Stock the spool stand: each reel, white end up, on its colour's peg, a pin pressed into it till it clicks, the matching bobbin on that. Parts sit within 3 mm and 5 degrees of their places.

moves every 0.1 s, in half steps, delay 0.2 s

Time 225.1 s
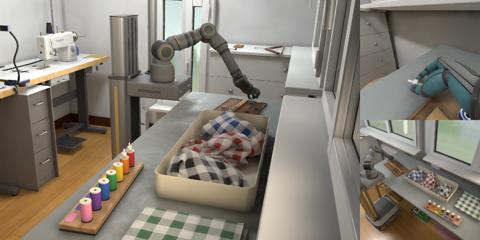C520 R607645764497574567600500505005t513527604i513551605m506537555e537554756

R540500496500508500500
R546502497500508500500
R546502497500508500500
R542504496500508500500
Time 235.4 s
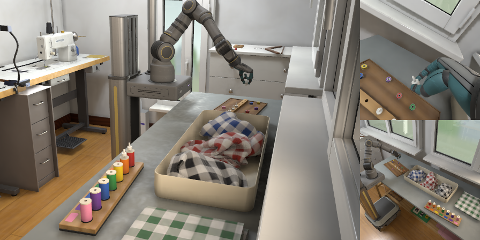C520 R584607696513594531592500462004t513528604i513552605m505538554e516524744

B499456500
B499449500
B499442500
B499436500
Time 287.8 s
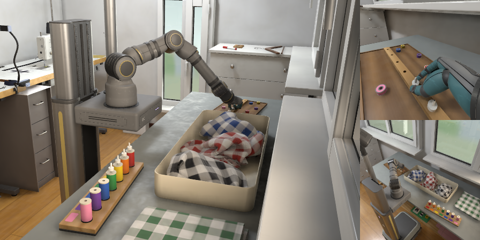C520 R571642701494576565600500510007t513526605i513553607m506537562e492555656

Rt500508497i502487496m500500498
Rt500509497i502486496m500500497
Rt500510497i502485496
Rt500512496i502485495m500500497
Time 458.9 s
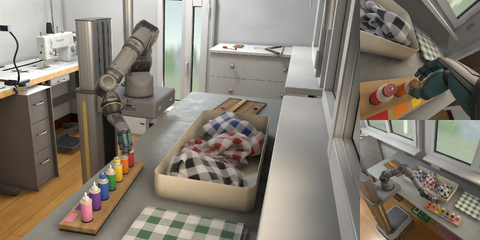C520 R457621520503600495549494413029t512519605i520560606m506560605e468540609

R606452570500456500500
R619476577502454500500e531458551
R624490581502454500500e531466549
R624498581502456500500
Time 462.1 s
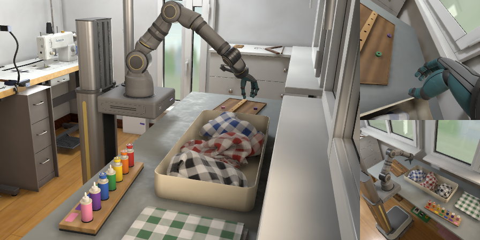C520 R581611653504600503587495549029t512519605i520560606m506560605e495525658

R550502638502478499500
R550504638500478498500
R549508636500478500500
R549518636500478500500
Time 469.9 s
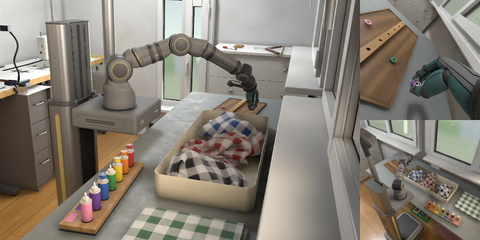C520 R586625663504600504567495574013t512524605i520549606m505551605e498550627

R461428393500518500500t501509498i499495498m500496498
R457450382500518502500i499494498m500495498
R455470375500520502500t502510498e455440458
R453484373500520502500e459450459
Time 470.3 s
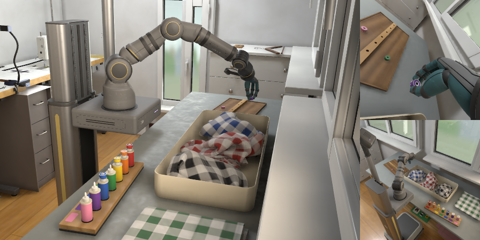C520 R581612647505600504574494567013t512524605i520549606m505551605e490535621

R452492370500520500500e461458459
R452496369500520500500e463464460
R452498369500522500500t501508498i499496499m500496499
R452498370500522502500
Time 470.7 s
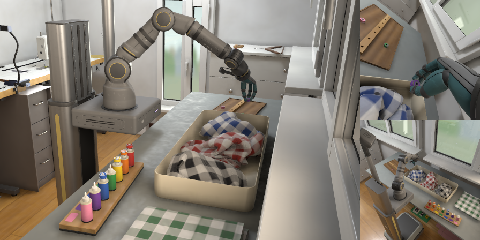C520 R573610627505600503581494559013t512524605i520549606m505551605e483527614

R452500370500522502500
R452500370500522502500
R452500370500524500500
R450498372500524500500
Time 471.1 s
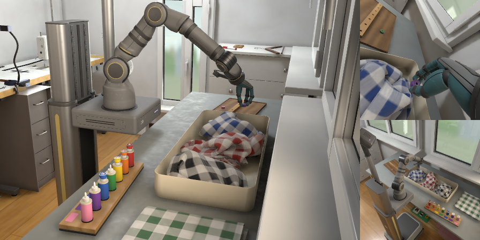C520 R566610605505600503587495548013t512524605i520549606m506551606e478524607

R447500373500526500500
R445498373500526502500
R442500376500526502500
R440500376500526502500
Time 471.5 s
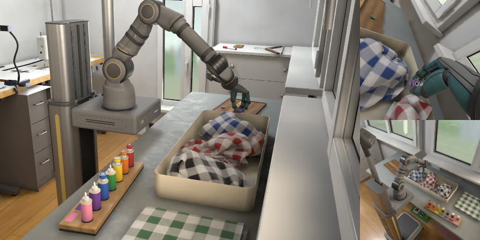C520 R557610585505600502593494535013t512524605i520549606m506551606e474522602

R437500379500526500500
R434500378500526500500e487498478
R431500382500526500500
R428500383500528500500
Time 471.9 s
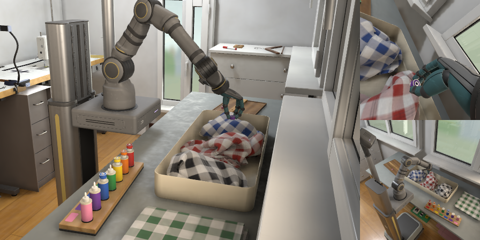C520 R547610565505600501598495521013t512524605i520549606m506551606e471521597

R425500387500528500500
R421500387500530500500
R418500391500530502500
R416500392500532502500
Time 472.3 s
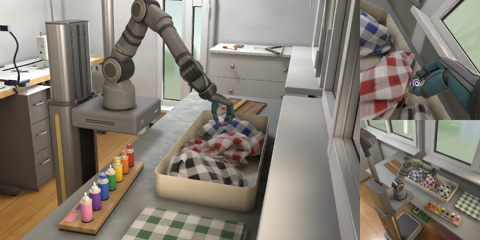C520 R535610546506600501600494505013t512524605i520549606m506551606e469521593

R413500396500532502500
R410500397500532500500
R407500401500534500500
R405500402500534500500
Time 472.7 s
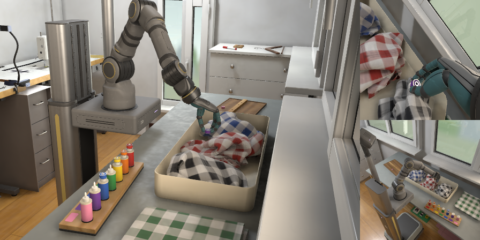C520 R521610528505600500599495487013t512524605i520549606m506551606e466522588

R402500405500536500500
R399500409500536500500
R396502412500536502500
R396500414498536501500e491516469
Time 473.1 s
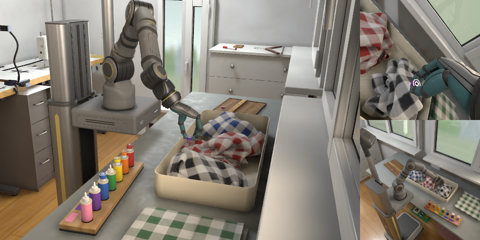C520 R505610512505600499595495468013t512524605i520549606m506551606e464523583

R393502416498538501500
R393500416498538500500
R391502417500540500500
R391500417500540500500
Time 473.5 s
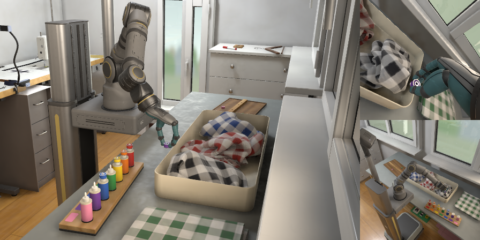C520 R488610498504600498586495449013t512524605i520549606m506551606e462526578

R393502418500540500500t502509498i499495498m499495497
R393500418500540502500
R393504418500542502500t501508498
R393506418500542502500t501509498
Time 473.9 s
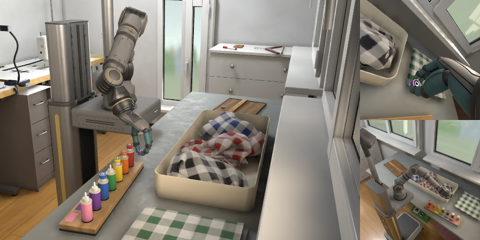C520 R470610485504600497572495431013t513524605i520549606m505550605e459530571

R394516420498542500500t501510498
R400526423498540500500t501511497
R418542438498530500500
R445550457
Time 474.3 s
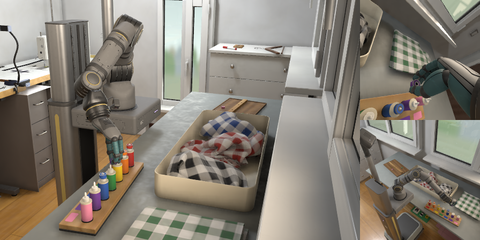C520 R453613471503600496554495416013t513524605i520548606m505550605e455537563

R471540476t500510497
Rt500508498i499496499m500497499
hold
hold
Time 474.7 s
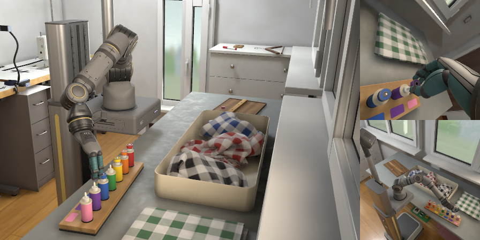C520 R445619465503600496548495412013t513524605i520549606m505550605e452544557

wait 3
R503498503
Re510502500
hold
hold
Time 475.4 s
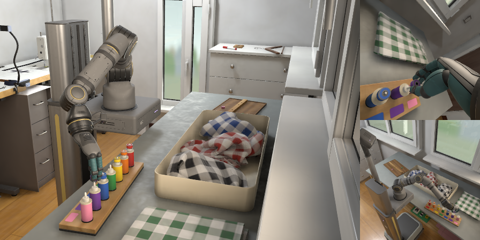C520 R446619466503600496548495412013t512524605i520549606m505550605e453544558

hold
hold
R500504502
R500508502
R499512504
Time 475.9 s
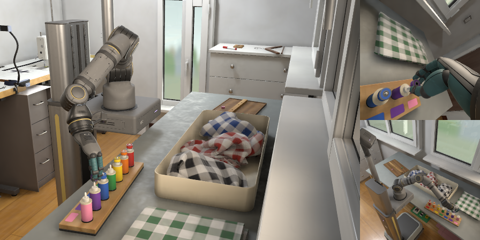C520 R446619466503600496548495413013t512524605i520549606m505550605e454544557

R500514502
R500516502
R500518502
R502518500
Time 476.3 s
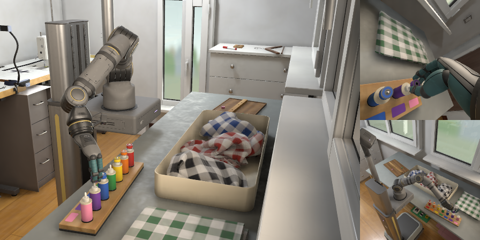C520 R445621466503600495548495413013t512524605i520549606m505550605e453545557

R502518500
R502514500
hold
hold
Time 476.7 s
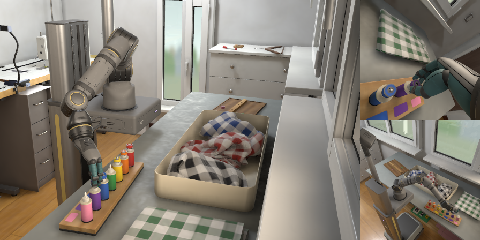C520 R445624466503600496548495413013t512524605i520549606m505550605e453546556

hold
hold
Rt500504499i500498499m500498499
R502500500t500499500i500499500m500499500
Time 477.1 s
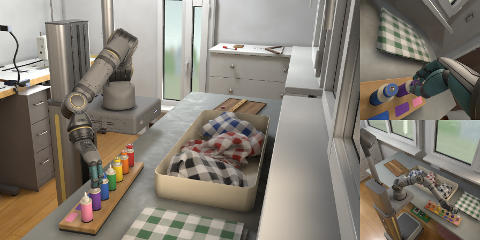C520 R445625466503600496548495412013t512524605i520549606m505550605e453546556

Ri500501500m500501500
Rt500499500i500502500m500502500
Rt500498500i500503500m500503500
Rt500497500i500503500m500503500
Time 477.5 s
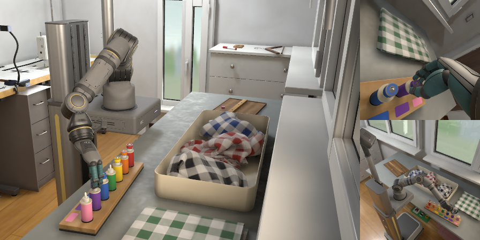C520 R445625466503600496548495412016t512522605i520550606m505552605e453546556

Rt500494500i499510500m500507500
R500496500t500497500
R502476500i500507499
R507450506500496500500i500502499
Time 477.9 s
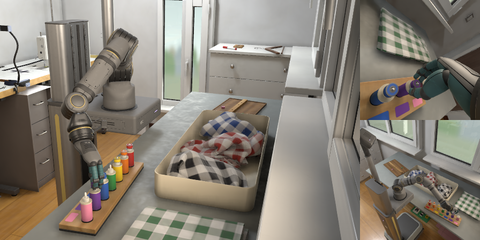C520 R445625466503600496548495412028t512518605i520558606m505558605e453546556

R532426522500486500500m501501500
R557420543500472500500t501501500
R585432563500462500500
R604454578502458500500
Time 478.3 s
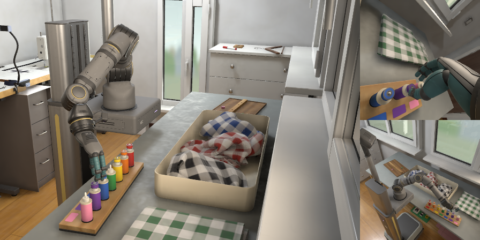C520 R449616469503600495553495416030t512518605i520560605m505560605e454540560

R616476587502456500500
R619490592502456500500
R621496592500456500500
R619500592500458500500
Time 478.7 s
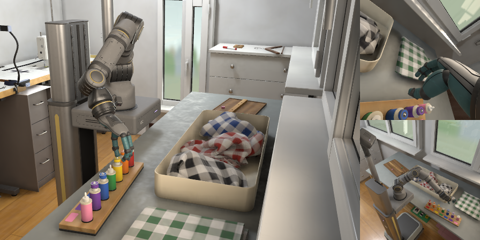C520 R467610482504600496572495431029t513519605i520560605m506560605e458531569

R622500590500458500500e526474546
R620500590502460500500
R622500590502460500500
R619500592502462500500
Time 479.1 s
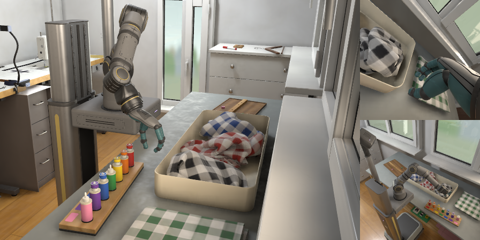C520 R486610497504600497586495450029t513519605i520560605m506560605e462526577

R619500594500462500500
R616500595500462498500
R614500598500464498500
R611500602502464499500
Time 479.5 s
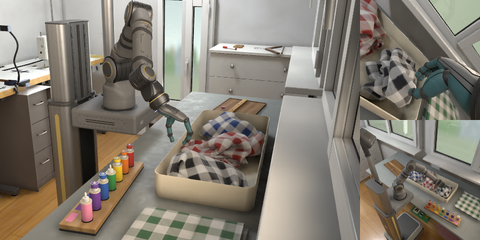C520 R505610512504600498595495470029t513519605i520560605m506560605e464523583

R608500605502466500500
R603500608500466500500
R600500612500468500500
R595500616500468500500
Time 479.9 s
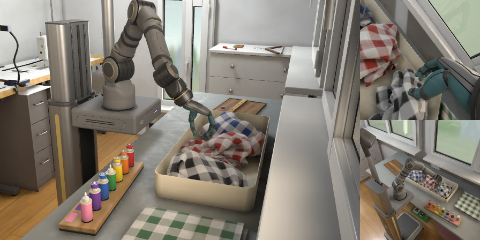C520 R523610529505600500599495489029t513519605i520560605m506560605e467522589

R590502619500470500500
R585500622500470500500
R582500626500472498500
R577500629502472500500e520500536
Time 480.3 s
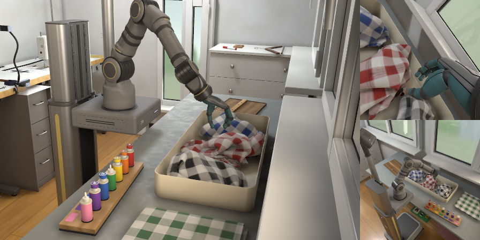C520 R538610549505600500600495506029t513519605i520560605m506560605e469521594

R573502630502474500500
R568502632502474500500
R563502635500474498500
R559500636500476498500
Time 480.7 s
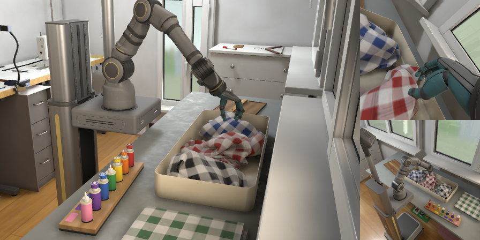C520 R550611570504600501598496521029t513519605i520560605m506560605e472521600

R554500639500476500500
R549502640500476500500
R545502643500476500500
R540502644500476498500
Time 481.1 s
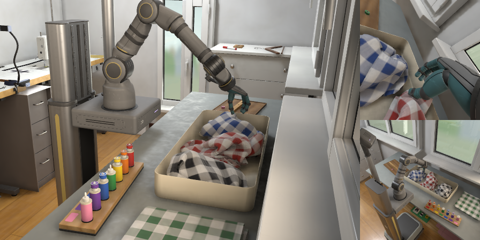C520 R559611593504600502594496535029t513519605i520560605m506560605e474521605

R536502645500478498500
R534502645502478500500e522514545
R534500645500478500500e525518549
R534500645500478500500e528522552
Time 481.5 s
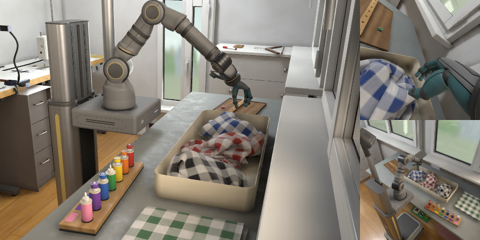C520 R566611617504600502588495547029t513519605i520560605m506560605e477523611

R534502645500480500500
R534502645502480499500
R534504645502482499500
R534508645502482499500
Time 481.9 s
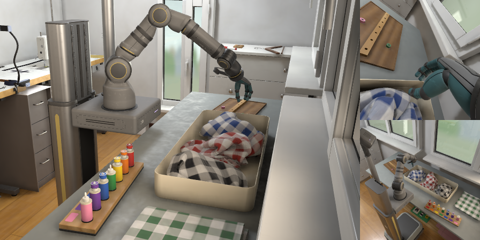C520 R571612641504600503582496557029t513519605i520560605m506560605e482527620

R534516643500484500500
R533528640500484500500
R531548633500484500500
R527570622500484498500
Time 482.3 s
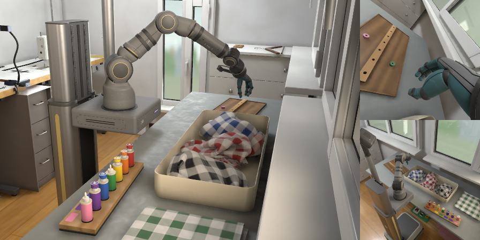C520 R577614664503600503576496565029t513519605i520560605m506560605e488535629

R522594600500486498500
R518610577502488499500
R511608546502492499500
R506592524
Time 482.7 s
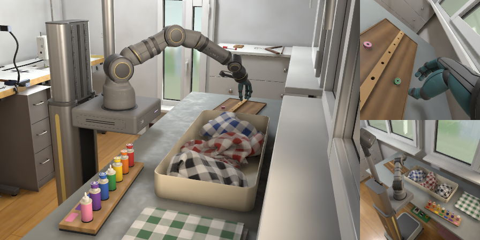C520 R581628683503600503570496571029t513519605i520560605m506560605e495551637

R502560507
hold
hold
R500500498
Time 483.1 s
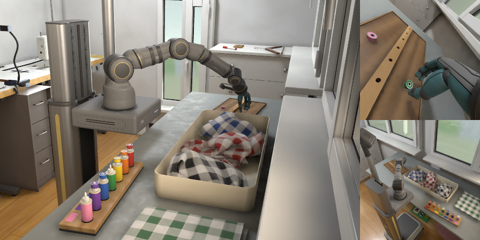C520 R582640686503600504569495572029t513519605i520560605m506560605e498560638

hold
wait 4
R497498497e496498507
hold
hold
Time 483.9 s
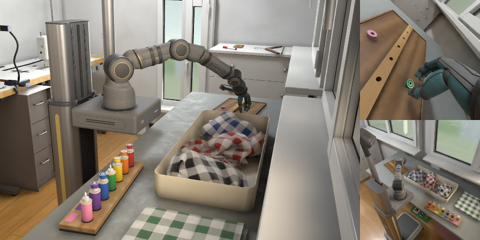C520 R582640686503600504569495572029t513519605i520560605m506560605e498561638

hold
hold
R500510502
R499520506500498500500
